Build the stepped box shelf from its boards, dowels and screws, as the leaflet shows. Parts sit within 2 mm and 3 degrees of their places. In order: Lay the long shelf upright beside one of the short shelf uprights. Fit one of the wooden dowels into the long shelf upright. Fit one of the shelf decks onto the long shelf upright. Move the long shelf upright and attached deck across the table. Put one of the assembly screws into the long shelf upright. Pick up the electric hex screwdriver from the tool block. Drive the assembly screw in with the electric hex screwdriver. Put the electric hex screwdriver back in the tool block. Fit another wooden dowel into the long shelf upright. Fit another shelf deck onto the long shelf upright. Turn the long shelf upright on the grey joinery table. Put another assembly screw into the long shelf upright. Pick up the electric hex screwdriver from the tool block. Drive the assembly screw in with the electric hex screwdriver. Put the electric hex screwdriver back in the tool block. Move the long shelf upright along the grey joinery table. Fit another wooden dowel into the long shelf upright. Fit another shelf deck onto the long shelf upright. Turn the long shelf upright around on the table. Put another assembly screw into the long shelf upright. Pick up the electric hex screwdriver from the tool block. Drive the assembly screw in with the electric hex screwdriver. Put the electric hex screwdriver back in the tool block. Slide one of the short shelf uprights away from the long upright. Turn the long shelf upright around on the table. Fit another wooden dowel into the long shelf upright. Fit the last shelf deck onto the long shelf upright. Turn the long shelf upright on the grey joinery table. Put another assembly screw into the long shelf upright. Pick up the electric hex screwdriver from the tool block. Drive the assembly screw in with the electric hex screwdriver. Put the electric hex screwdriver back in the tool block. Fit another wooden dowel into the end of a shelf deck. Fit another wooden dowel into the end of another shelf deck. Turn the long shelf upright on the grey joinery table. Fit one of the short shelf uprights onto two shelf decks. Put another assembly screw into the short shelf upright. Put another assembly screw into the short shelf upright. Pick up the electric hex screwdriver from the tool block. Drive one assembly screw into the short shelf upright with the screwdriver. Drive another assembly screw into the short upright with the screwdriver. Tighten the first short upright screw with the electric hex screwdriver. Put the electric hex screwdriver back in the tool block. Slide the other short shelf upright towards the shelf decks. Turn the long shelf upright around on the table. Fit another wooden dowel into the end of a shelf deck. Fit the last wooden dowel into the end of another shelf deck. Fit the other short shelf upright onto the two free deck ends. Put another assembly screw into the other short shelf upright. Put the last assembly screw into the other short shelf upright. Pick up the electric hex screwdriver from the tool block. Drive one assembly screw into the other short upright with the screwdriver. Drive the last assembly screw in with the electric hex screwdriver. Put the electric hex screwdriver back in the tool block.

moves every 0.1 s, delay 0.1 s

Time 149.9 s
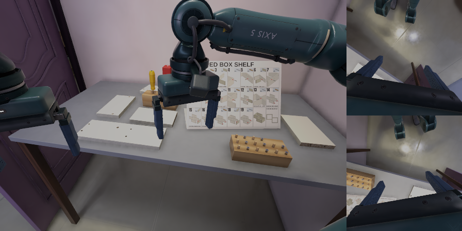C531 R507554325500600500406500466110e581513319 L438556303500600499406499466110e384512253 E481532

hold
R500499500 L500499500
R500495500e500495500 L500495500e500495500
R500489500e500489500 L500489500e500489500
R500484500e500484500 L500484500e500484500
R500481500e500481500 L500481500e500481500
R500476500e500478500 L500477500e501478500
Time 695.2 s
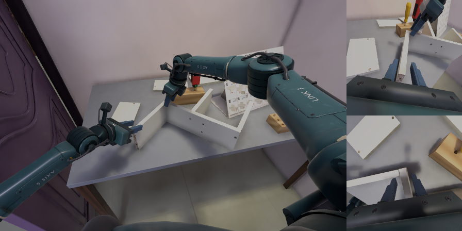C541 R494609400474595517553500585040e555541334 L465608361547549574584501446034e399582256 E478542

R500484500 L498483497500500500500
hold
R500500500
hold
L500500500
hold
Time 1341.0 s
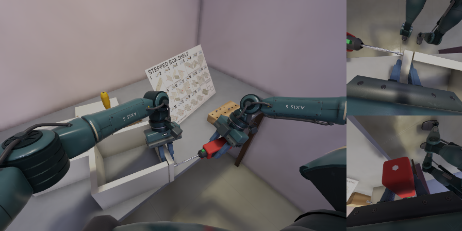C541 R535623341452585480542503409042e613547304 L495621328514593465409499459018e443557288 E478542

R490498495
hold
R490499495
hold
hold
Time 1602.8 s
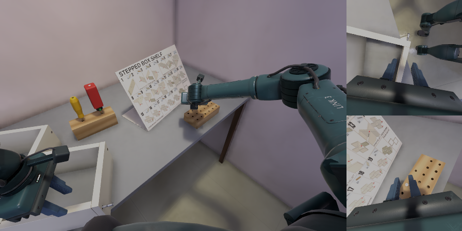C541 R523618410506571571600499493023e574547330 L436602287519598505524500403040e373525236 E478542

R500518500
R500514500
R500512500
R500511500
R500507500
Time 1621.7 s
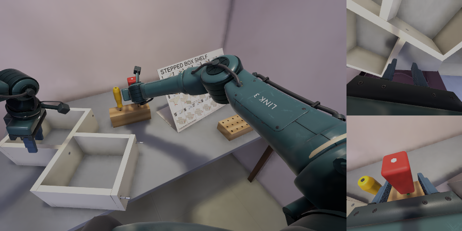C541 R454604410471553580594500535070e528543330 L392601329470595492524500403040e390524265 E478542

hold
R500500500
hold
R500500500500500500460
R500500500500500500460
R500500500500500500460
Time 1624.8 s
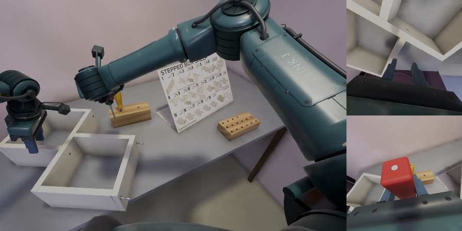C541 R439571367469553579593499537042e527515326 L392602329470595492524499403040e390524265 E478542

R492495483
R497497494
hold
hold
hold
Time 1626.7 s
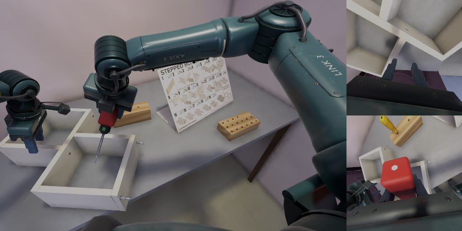C541 R455577339466590528592538493042e549521332 L392602329470595492524499403040e390524265 E478542

R526511471469516504500 L531481477490521502500
R525511470469517503500 L538481472488527502500
R526512471469518501500e531517497 L540484470488530502500
R527513472469518500500 L539487470488530502500e508483501
R527514472470518499500 L538492471489530503500e510484504
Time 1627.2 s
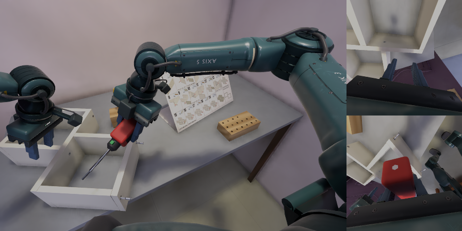C541 R467582325462592490582528450042e566531333 L406594318464593489488484402040e391516263 E478542

R527516472471519498500 L538496473490531503500e511487506
R528520473471520496500 L538502474491531502500
R529521474472520495500 L538504476492531501500
R530524475473520493500 L539507478494531501500
R531528475473520492500 L541511479495531501500
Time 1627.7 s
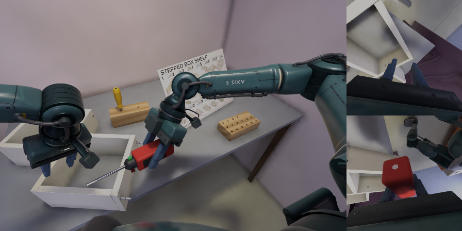C541 R482592311456579457558488419042e584542327 L427591304455589496439466429040e397511267 E478542

R532534476473520491500 L542514482497532501500
R533538477474520490500 L544515485498532500500
R533541479476519488500 L547516489499531499500
R532542481479517488500 L547517492501530499500
R526536485484513490500 L541514495502525499500
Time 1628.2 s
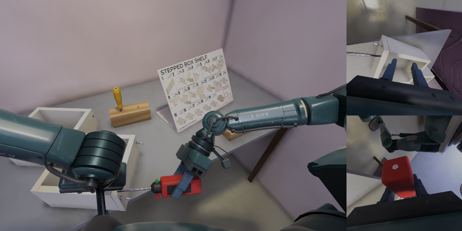C541 R499610298447561441519441422042e599552316 L450598294457589517411461478040e411513278 E478542

R519527490489509492500 L531510498502517499500
R510514495494505496500 L517505499501509499500
R504504498
hold
hold
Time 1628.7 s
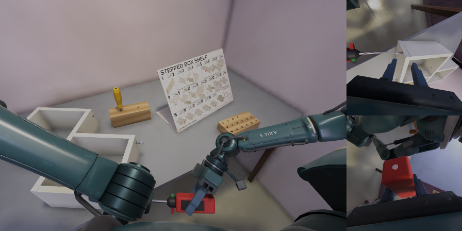C541 R510624292444554438496423436042e604555312 L466603293466588532408462508040e421516283 E478542

hold
hold
L499500500
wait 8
R497498502 L498492508493496502500
R494497504 L496484516485492503500
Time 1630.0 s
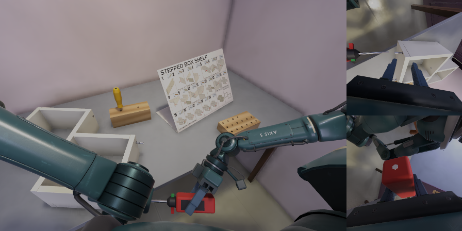C541 R510624292444555438497423436042e604555312 L466603293466589532408462507040e421516283 E478542

L494482519478489501500
R498499501 L493486517472489498500
L493492515470491493500
L493499513471492488500
L492506512473494484500
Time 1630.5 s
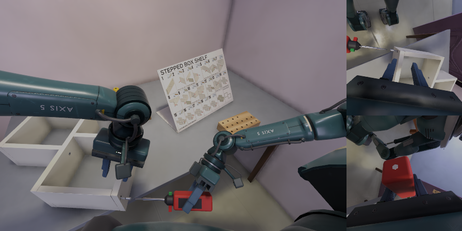C541 R508624293444555438497423436042e602555313 L463596301467593487406467507040e416519282 E478542

L493509511475495482500
L494510509481496484500
L495509507487497488500
L497506503494499494500
hold
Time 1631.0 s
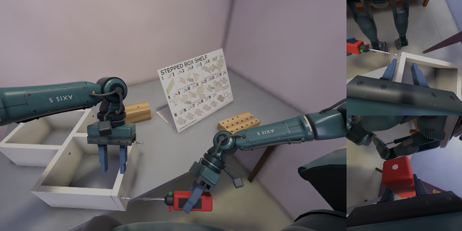C541 R508624293444555438497423436042e602555313 L459601307497584446400500504040e412534283 E478542

L500500500500500500500
hold
hold
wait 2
L501500500
hold
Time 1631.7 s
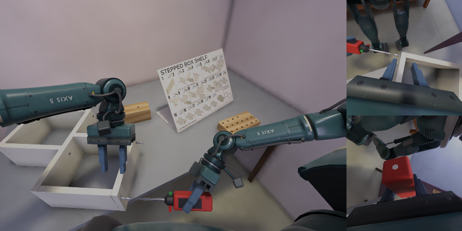C541 R508624293444555438497423436042e602555313 L459601307498584446400500505040e412535283 E478542

hold
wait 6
L500513498501500500500
L501527498e502510501
L501536498
L501537499
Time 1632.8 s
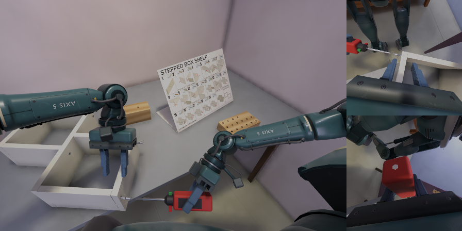C541 R508624293444555438497423436042e602555313 L460606306498585447400500505040e412538283 E478542

L500535499
L500528500501499501500
L500516500
hold
hold
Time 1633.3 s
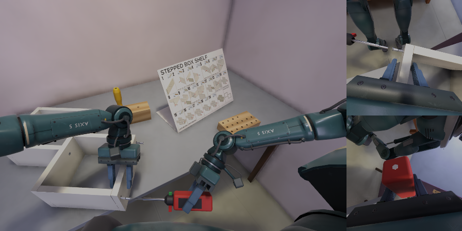C541 R508624293444555438497423436042e602555313 L460622306497585447400499504040e415546284 E478542

hold
hold
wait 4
R498499500 L500500500500500500460
R497499500
hold
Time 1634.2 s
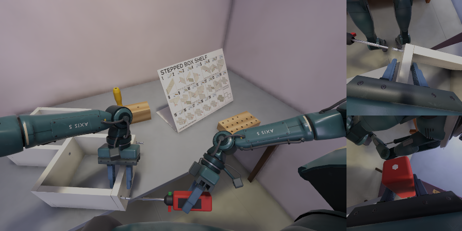C541 R508624293444555438497423436042e602555313 L460622306497585447400499504040e415546284 E478542

R499500501
hold
R500499500
hold
hold
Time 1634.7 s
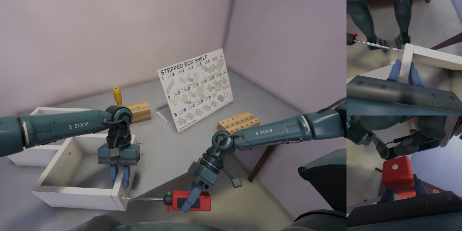C541 R507624293444555438497423436042e602556313 L460622306497585447400499504022e415546284 E478542

hold
hold
hold
hold
hold
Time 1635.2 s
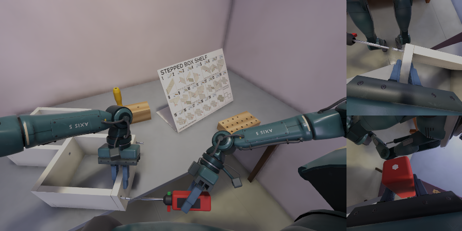C541 R507624293444555438497423436042e602556313 L460622306497585447400499504018e415546284 E478542

hold
hold
hold
hold
R497500500
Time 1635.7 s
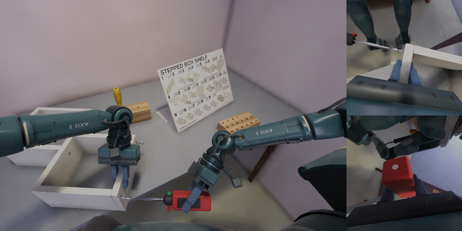C541 R507624293444555438497423436042e602556313 L460622306497585447400499504018e415546284 E478542

R494500500
R495499500
R497499501
R497499501
R497499500
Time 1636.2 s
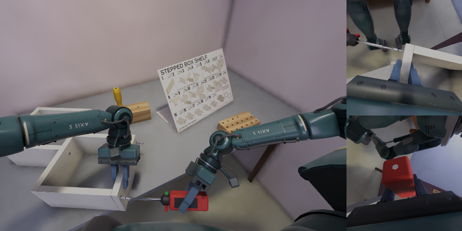C541 R505624294444555438497423436042e600556314 L460622306497585447400499504018e415546284 E478542

R497499500
R497499500
R496499501
R495499501
L502500500
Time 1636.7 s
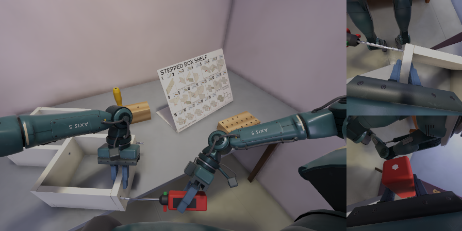C541 R504624294444554437497423436042e599556315 L459622306497585447400499504018e415546284 E478542

R496499500 L503500501500499499500
L504500501500498499500
R497500500 L505500501
R496500501 L506500501500497498500
L507500501
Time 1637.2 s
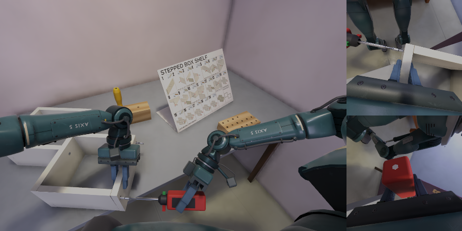C541 R503624294444555438497424435042e599557315 L459622306497585447400499505018e415546284 E478542

hold
hold
hold
R496499500
hold
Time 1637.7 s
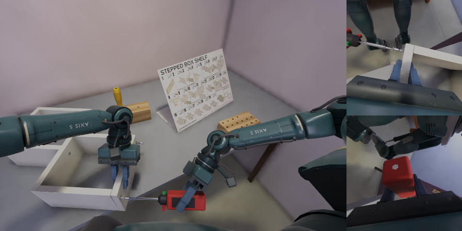C541 R503624294444555438497424435042e599557315 L460622306497585447400499504018e415546284 E478542

R495499501
L507500500
R495500500
R495500500
hold
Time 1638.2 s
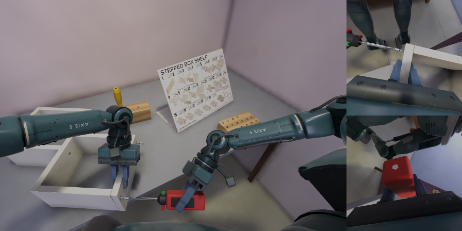C541 R503623294444555438498424435042e599557316 L460622306497585447400499504018e415546284 E478542

R495499500
hold
R495499500
hold
R495499500
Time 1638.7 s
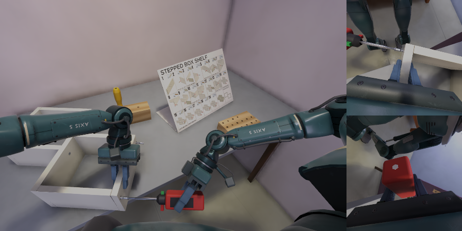C541 R502623294444555438497424435042e598557316 L460622306497585447400499504018e415546284 E478542

hold
hold
hold
hold
R497500500
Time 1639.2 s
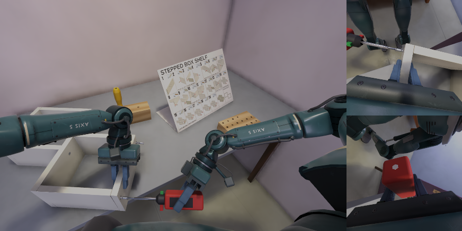C541 R502623294444555438497424435042e598557316 L460622306497585447400499504018e415546284 E478542

hold
hold
hold
R497499500 L507500500500497498500
hold
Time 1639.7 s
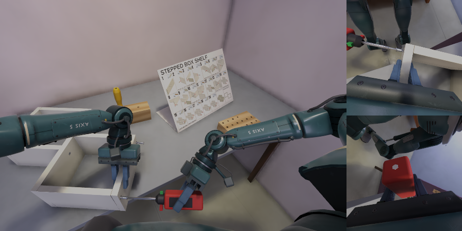C541 R502623294444555438498424435042e598557316 L460622306497585447400499504018e415547284 E478542

hold
hold
R497500499
R496500499
hold
